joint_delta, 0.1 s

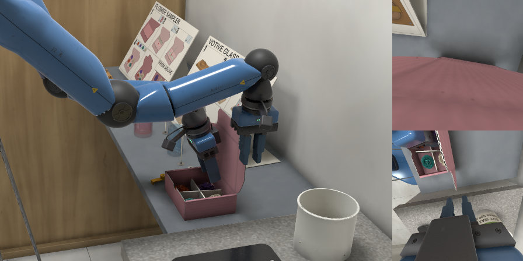R joints -8 38 70 3 -107 -89, 639 -125 186, 0 5 -100, 99 14 0, 22. L joints -23 20 75 -9 -79 31, 590 41 63, 31 4 -95, 14 -99 0, 49. Torso joints 800. Base. Camera 220 -1407 848, 20 89 -41, 98 -20 5

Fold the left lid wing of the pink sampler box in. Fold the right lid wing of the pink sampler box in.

R500500501500500500500 L507482577498451473500 B500500500
